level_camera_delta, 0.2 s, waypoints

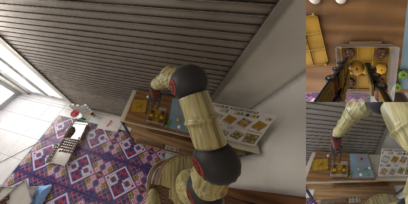R 9 822 505, -1 100 -1, 98 1 -21, 31. Base. Camera 945, -1 83 56, 100 1 0

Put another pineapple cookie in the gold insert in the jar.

R524511505500504499498 B500500500
